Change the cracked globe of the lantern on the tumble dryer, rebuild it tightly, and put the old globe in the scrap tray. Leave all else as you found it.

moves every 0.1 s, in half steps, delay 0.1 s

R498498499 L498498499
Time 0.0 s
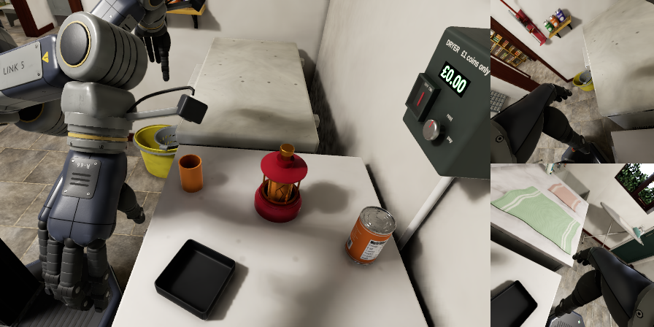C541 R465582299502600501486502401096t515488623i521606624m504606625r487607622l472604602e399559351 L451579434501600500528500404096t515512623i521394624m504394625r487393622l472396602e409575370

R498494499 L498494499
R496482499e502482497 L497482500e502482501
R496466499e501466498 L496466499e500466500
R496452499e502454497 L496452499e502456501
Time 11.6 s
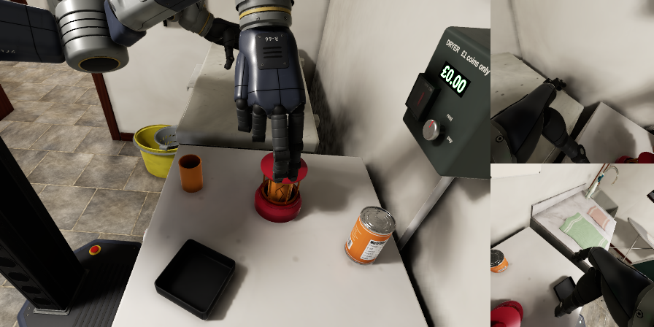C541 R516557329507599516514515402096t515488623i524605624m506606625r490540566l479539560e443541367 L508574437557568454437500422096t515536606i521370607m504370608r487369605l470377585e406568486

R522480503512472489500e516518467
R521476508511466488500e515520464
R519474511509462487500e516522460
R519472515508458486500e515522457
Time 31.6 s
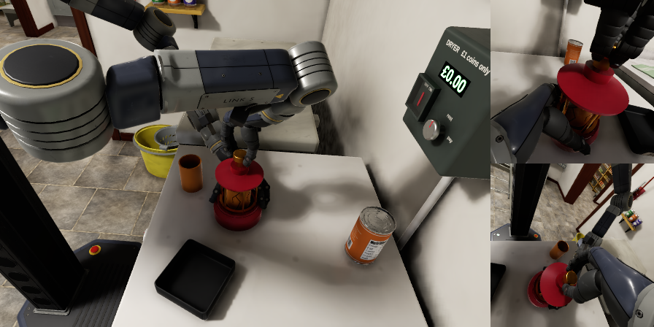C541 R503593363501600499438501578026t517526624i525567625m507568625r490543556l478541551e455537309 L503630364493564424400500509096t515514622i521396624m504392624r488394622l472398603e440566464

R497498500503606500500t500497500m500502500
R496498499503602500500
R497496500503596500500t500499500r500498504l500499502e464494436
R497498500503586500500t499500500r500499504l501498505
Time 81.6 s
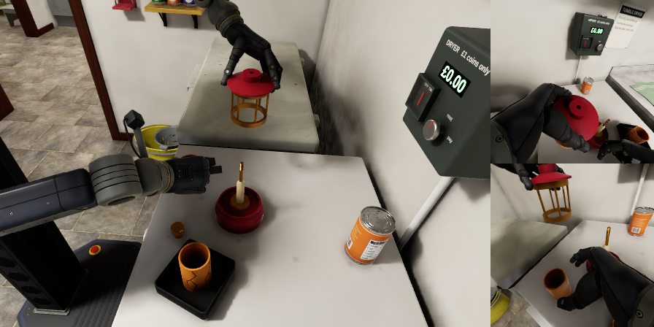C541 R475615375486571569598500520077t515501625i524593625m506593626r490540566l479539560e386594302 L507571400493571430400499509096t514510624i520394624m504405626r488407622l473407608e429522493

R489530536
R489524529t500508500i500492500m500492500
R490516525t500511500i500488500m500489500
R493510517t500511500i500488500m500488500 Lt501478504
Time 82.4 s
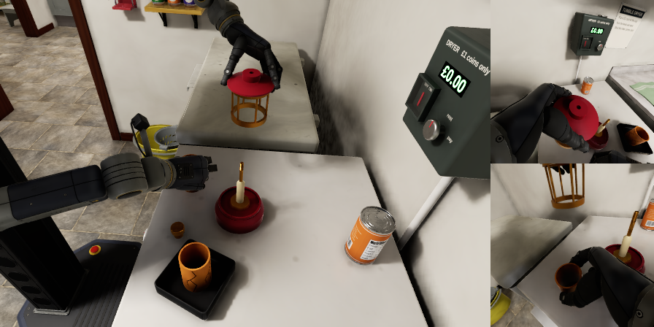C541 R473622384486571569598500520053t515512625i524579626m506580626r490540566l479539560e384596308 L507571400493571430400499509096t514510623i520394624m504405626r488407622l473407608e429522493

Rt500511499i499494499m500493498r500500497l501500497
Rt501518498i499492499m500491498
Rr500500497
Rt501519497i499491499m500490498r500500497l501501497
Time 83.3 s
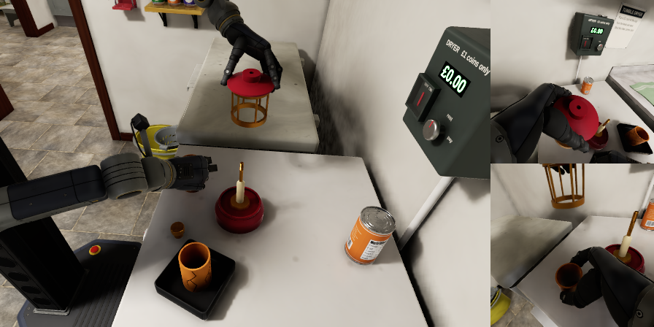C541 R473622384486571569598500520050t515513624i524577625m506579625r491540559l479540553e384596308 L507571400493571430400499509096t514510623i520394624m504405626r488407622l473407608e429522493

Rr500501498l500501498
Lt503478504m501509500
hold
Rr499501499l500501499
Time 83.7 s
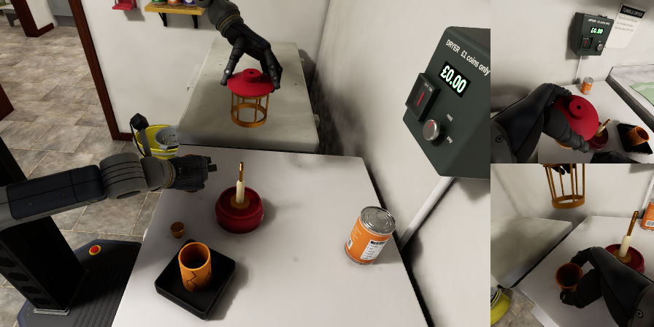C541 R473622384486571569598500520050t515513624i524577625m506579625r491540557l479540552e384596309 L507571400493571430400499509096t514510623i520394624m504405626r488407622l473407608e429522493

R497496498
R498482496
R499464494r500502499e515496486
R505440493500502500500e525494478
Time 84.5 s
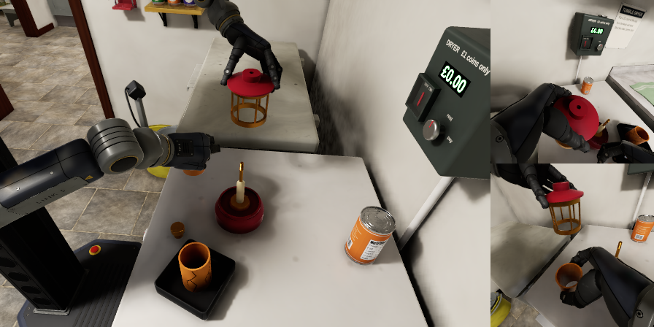C541 R476602382488571569599500516050t515513624i524577625m506579625r490543556l478541551e391594303 L507571400493571430400499509096t515511623i520394624m504405626r488407622l473407608e429522493

R519402484502506501500e571468462
R530410475501506498500e573462461
R544422465501508498500
R559446454500508500500
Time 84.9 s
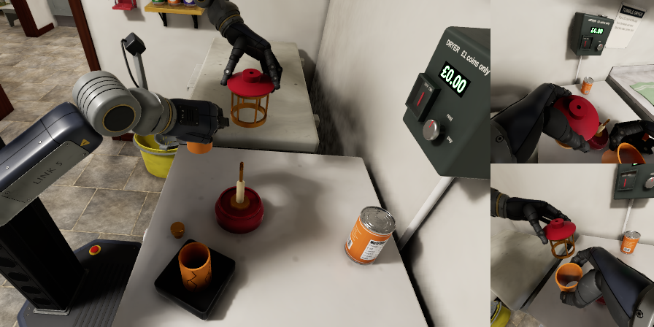C541 R482582377492571570599500512050t515513624i524577625m506579625r490543556l478541551e406587294 L507571400493571430400499509096t515511623i520394624m504405626r488407622l473407608e429522493

R569472446500506500500
R572492443500506500500
R567500446501506498500
R550502459501504498500e518480488
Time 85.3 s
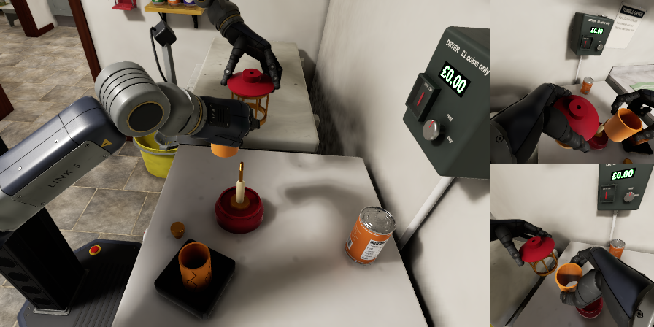C541 R497577366495571570600501507050t515513624i524577625m506579625r490543556l478541551e416580289 L507571400493571430400499509096t515511623i520394624m504405626r488407622l473407608e429522493

R534502472500504500500e514484490
R516502484e508492496
Lt501478504
hold
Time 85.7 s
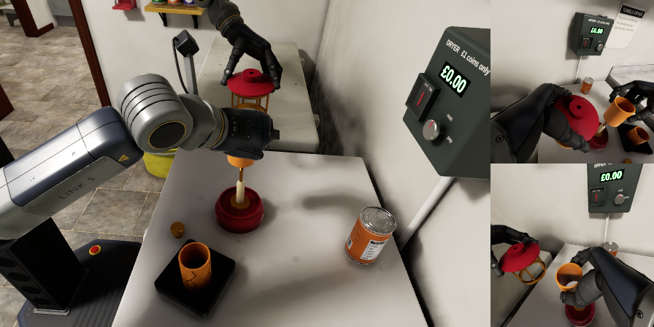C541 R504578361496571571600500505050t515513624i524577625m506579625r490543556l478541551e418577287 L507571400493571430400499509096t515511623i520394624m504405626r488407622l473407608e429522493

hold
hold
R499518502498500499500
R498540503497500498500
R498566503
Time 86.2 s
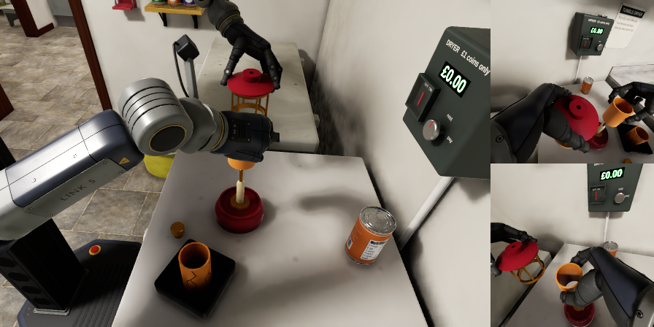C541 R504581361497571570600500505050t515513624i524577625m506579625r490543556l478541551e418578287 L507571400493571430400499509096t514511623i520394624m504405626r488407622l473407608e429522493

R497582500
R496590499e469526517
R497588498
R498574499
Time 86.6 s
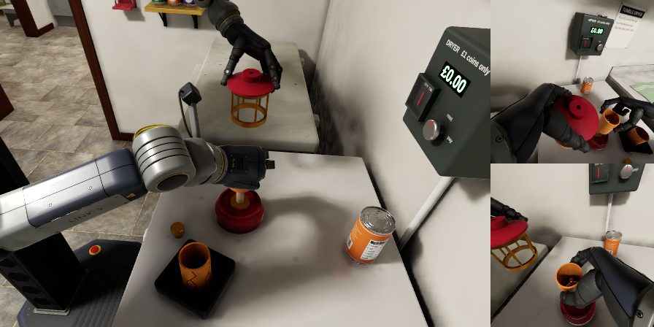C541 R504599361497572570600500505050t515513624i524577625m506579625r490543556l478541551e411584291 L507571400493571430400499509096t514511623i520394624m504405626r488407622l473407608e429522493

R497554500
R497534498
R497522498
R497518498
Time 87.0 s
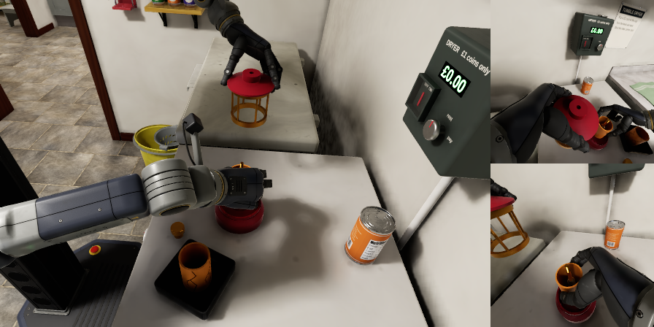C541 R504610361497572570600500505050t515513624i524577625m506579625r490543556l478541551e407587294 L507571400493571430400499509096t514511623i520394624m504405626r488407622l473407608e429522493

R497516500
hold
R498502499
hold
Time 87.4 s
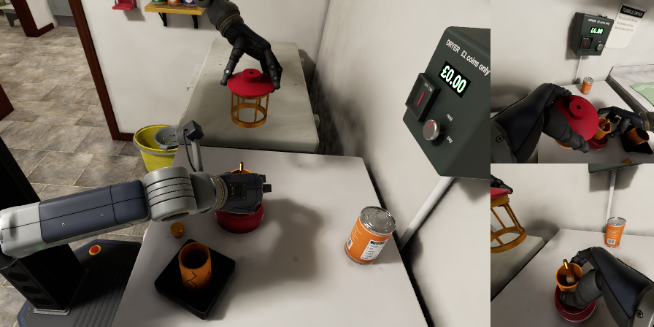C541 R504612361497572570600499505050t515513624i524577625m506579625r490543556l478541551e407587295 L507571400493571430400499509096t514511623i520394624m504405626r488407622l473407608e429522493

hold
Rt501513499i500493499m499493499
Rt500505500i500498500m500497500
Rt500499500i500501500m500501500
Rt500498500i500502500m500502500
Rt500497500i500504500m500504500
Rt500496500i500504500m500504500
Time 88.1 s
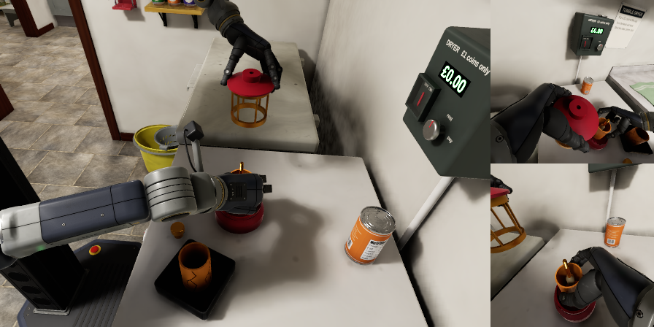C541 R504613361497572570600500505054t516510625i524579626m506580626r490543556l478541551e407587295 L507571400493571430400499509096t514511623i520394624m504405626r488407622l473407608e429522493

Rt500491500i500511500m500510500r500500503l500500503
Rt499493500r500499504l500499503
Rr500498507l501498506
Rr500499504l500499504
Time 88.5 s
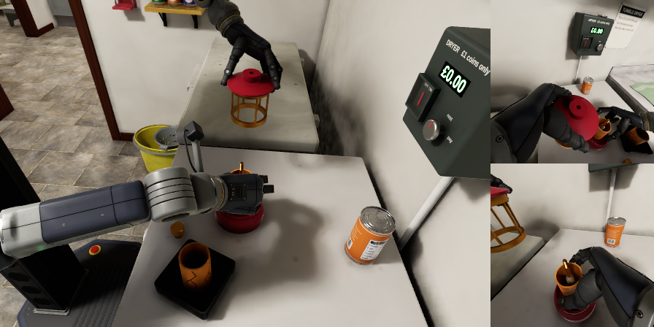C541 R504613361497572570600500505072t515503625i524590626m506590626r490542559l478541554e407587295 L507571400493571430400499509096t514511623i520394624m504405626r488407622l473407608e429522493

Rr500501504l500500503
Rr500500502l500500502
R497496498r500500502
R497486483t500501500
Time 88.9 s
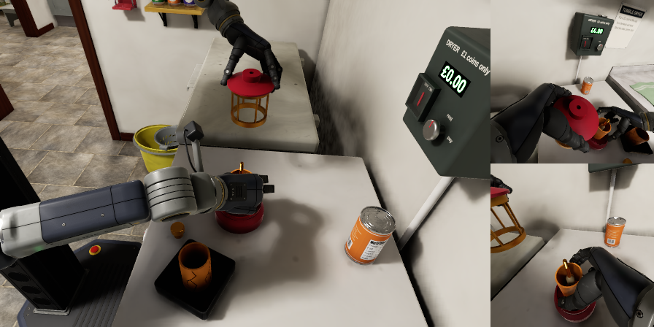C541 R504613361497572570600500505074t515502625i524591626m506591626r490542564l478540558e407587295 L507571400493571430400499509096t514511623i520394624m504405626r488407622l473407608e429522493

R498476464r500499501l500500501 L496496495
R494464442498496499500r500499501e498486472 L496496478498500499500t503479504e515490489
R486460429495492497500t500503500i500496500m500496500r500499501e494484464 L492494455e529474479
R468472434487486494500t500511500i500489500m500488500l501499501 L491490425496500499500e550452459
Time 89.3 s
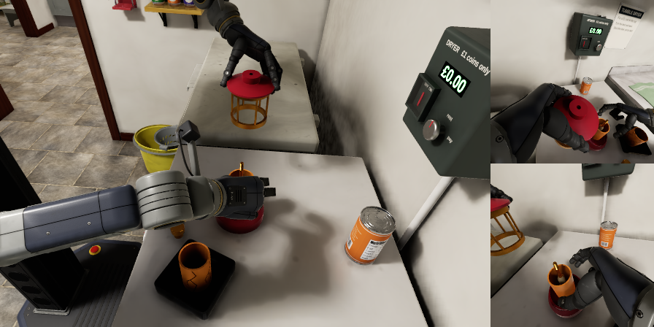C541 R503607352496573569600499506073t515503625i524591626m506591626r490541565l478540559e406586292 L507571397493570429400500509096t514511623i520394624m504405626r488407622l473407608e430521492

R452488450482478490500t500511500i500489500r500500501 L490490405
R447500468481476489500t500510500i500490500m500490500 L488490399496500499500e563456434
R446508479480476491500t500503500 L486490398494500501500e553520449
R448512488478476490500t500502500 L488504409494500501500e546570459
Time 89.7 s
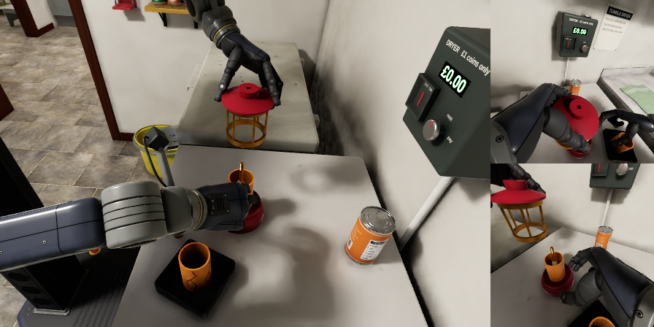C541 R494606342492581558597494522049t515514625i524578626m506578626r490540566l479539560e400585288 L505570377493569428401500510096t515511623i520395624m504405626r488407622l473407608e442510481

R450512492478476490500t500503500e486500500 L492526424494498498500e538590463
R453516497478474490500i499497499m500498499e481502496 L494556452496498499500t500479504
R457516499479474488500t500501500i500499500m500500499e485500494 L497574481
R462518503479476488500t500501500 L497580500
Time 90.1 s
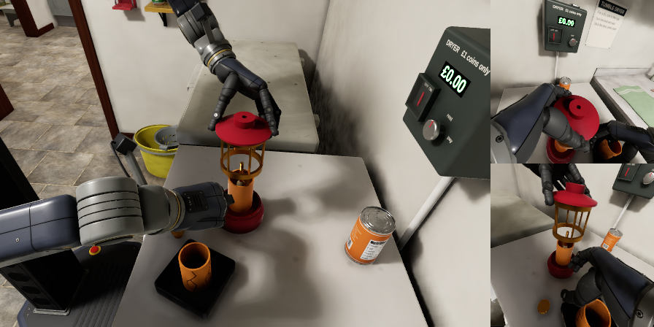C541 R484609340490590542591491541044t515517625i524575625m506576625r490540566l479539560e394587287 L504578362493566425400500510096t515511623i520395624m504405626r488407622l473407608e449527474

R464518506478476490500i500501500m500501500 L495574504
R467518509478474490500 L498558503
R470520511478474490500 L497542500
R471522514478476490500 L497522500
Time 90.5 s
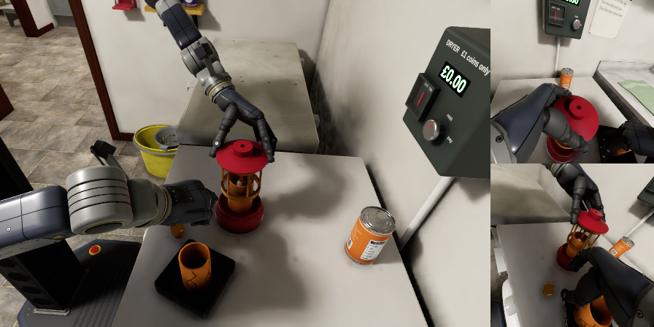C541 R477614341492597525581492558044t515517625i524576625m506577625r490540566l479539560e391587287 L504593362493566425400500510096t514511623i520395624m504405626r488407622l473407608e447542472

R473522515478476490500
R476522517481476489500
R479520517481476489500 L496496502
R482518515484480491500
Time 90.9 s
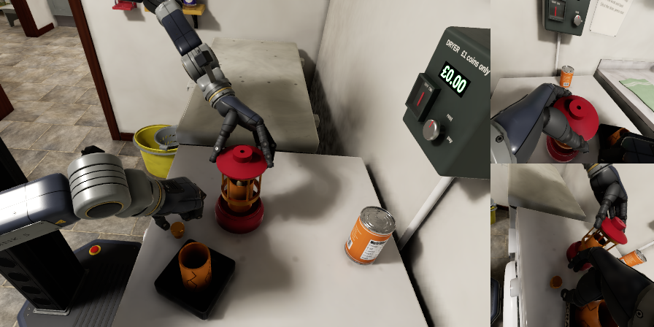C541 R472619343497600508568496573044t515517625i524576625m506577625r490540566l479539560e390587287 L504596362493566425400500510096t514511623i520395624m504405626r488407622l473407608e447545472

R486512512487486494500 Lt503478504
R490506508492492497500
hold
hold
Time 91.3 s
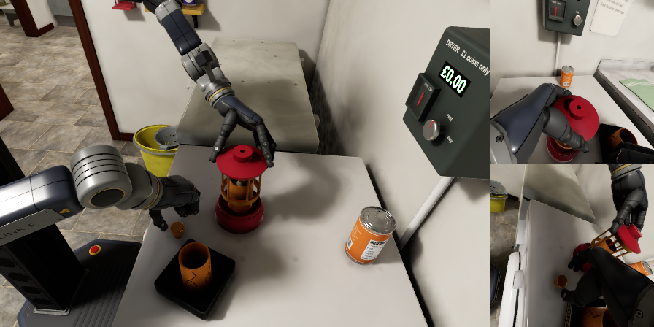C541 R470621345500600500561500579044t515517625i524576625m506577625r490540566l479539560e390587286 L504596363493566425400500510096t514511623i520395624m504405626r488407622l473407608e447545472

hold
hold
hold
R499500502
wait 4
L497498500
L497500500
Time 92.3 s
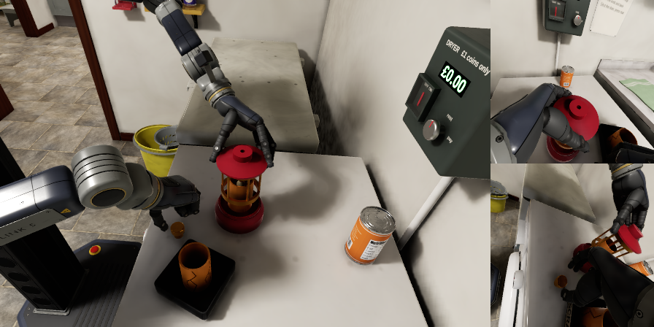C541 R470621345500600500561500579044t515517625i524576625m506577625r490540566l479539560e390587286 L504596362493566425400500510096t515511623i520395624m504405626r488407622l473407608e447545472

L497504500
L496506502
L496504502
L497504500
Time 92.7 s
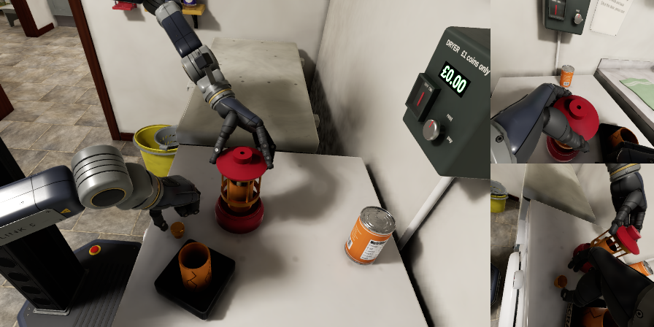C541 R470621345500600500561500579044t515517625i524576625m506577625r490540566l479539560e390587286 L503597363493566425400500510096t515511623i520395624m504405626r488407622l473407608e446546472

hold
L497498500
hold
hold
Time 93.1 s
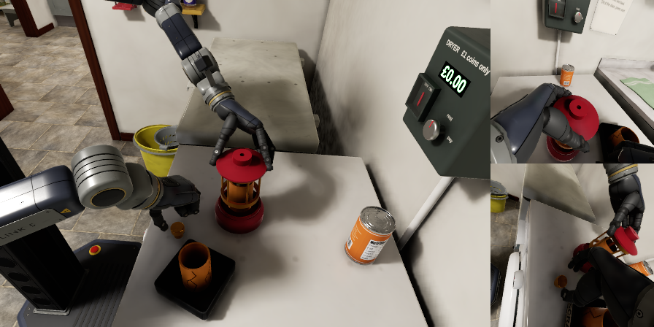C541 R470621345500600500561500579044t515517625i524576625m506577625r490540566l479539560e390587286 L504598362493566425400500510096t515511623i520395624m504405626r488407622l473407608e446547471

R497514500 L499512502498500499500
R497528500 L498526503t501479504i499512503
R497532500 L496530502
R497530500 L497524500
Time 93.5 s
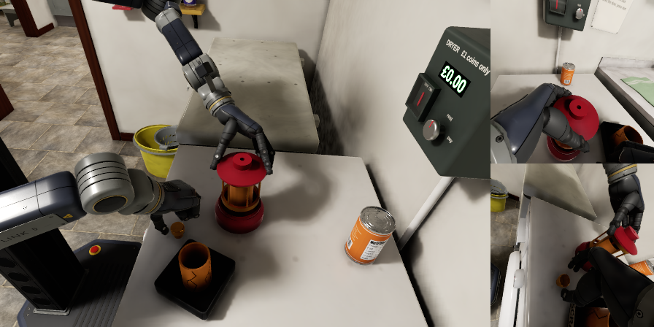C541 R470625345500600500561500579044t515517625i524576625m506577625r490540566l479539560e389587287 L504602363493566425400501510096t514511623i520395624m504405626r488407622l473407608e445549471

R497528500 L497520500
R497522500 L497514500
R497514500 L497506500
R497504500
